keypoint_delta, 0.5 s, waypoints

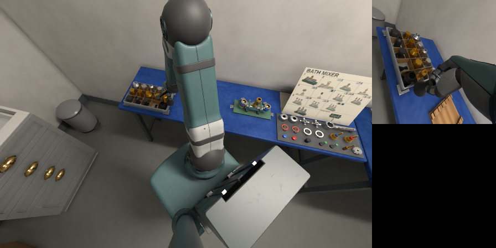R -103 694 557, 1 100 0, -34 0 94, 17, tips 15 30 124, 21 62 125, 4 61 125. Base. Head -38 62. Camera 856, 0 88 47, 100 0 0

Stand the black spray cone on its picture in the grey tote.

R398520524497500516500500486t501515496i499490497m500494498 B500500500 E499500
